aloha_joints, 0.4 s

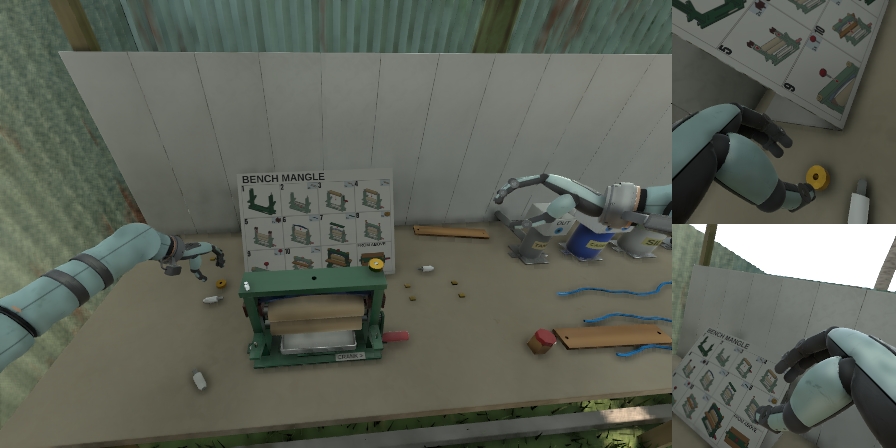R joints 21 62 21 105 126 -73 24, 481 -334 340, 23 70 -68, 83 22 50, 36, tips 12 15 105, 18 64 105, 3 64 105. L joints 58 53 -48 65 102 -57 -1, 638 279 78, 1 -9 -100, -85 52 -6, 40, tips 13 -13 104, 18 -66 105, 3 -66 105. Torso joints 274. Base. Camera 135 -8 577, 81 -7 -58, -8 -100 1
[1.016, 0.925, -0.829, 1.140, 1.781, -0.994, -0.025, 0.50, 0.013, -0.013, 0.104, 0.018, -0.066, 0.105, 0.003, -0.066, 0.105, 0.370, 1.082, 0.363, 1.826, 2.195, -1.276, 0.426, 0.45, 0.012, 0.015, 0.105, 0.018, 0.064, 0.105, 0.003, 0.064, 0.105, 0.274, 0.000, 0.000, 0.000]

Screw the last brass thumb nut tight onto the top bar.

[1.058, 0.831, -0.889, 1.023, 1.659, -0.975, -0.011, 0.50, 0.013, -0.013, 0.104, 0.018, -0.066, 0.105, 0.003, -0.066, 0.105, 0.370, 1.081, 0.364, 1.826, 2.196, -1.276, 0.426, 0.45, 0.012, 0.014, 0.104, 0.018, 0.064, 0.105, 0.003, 0.064, 0.105, 0.274, 0.000, 0.000, 0.000]
